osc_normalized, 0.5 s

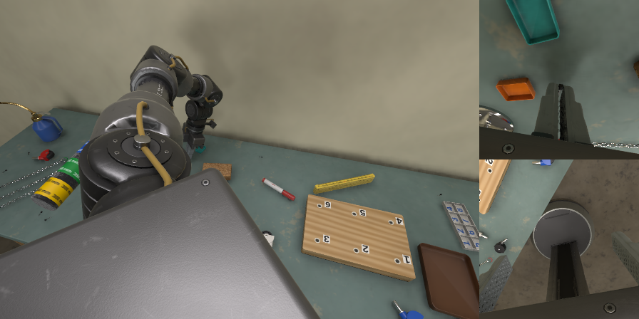R 381 -63 423, 0 0 -100, 0 -100 0, 110. L 242 739 31, -34 1 -94, -3 -100 0, 4. Base. Head 60 47. Camera 90 69 710, 34 59 -73, 87 -50 0

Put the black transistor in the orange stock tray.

[0.000, 0.000, 0.000, 0.000, 0.000, 0.000, -1.00, -0.124, 0.262, 0.047, 0.007, 0.007, 0.509, 0.89, 0.000, 0.000, 0.000, 0.000, 0.000]
